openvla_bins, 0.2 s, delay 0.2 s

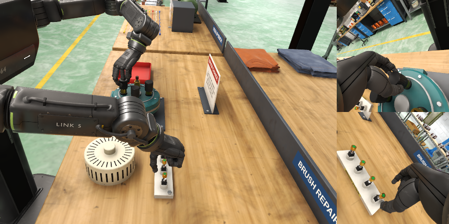R -5 134 625, -7 83 56, 91 -18 38, 30, tips 13 10 105, 12 69 105, 5 37 62, -9 33 56, -18 33 50. L -160 -110 886, -7 82 56, 66 -38 65, 26, tips 13 -19 105, 20 -58 106, 5 -57 105, -8 -34 56, -18 -33 50. Base. Camera 1435, 7 -82 -56

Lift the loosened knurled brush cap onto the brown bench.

128 128 128 128 128 128 97 128 128 128 128 128 128 128 128 128 128 128 128 128 128 128 128 128 129 134 61 82 25 129 125 127 128 130 127 127 130 127 128 128 127 128 128 127 128 128 128
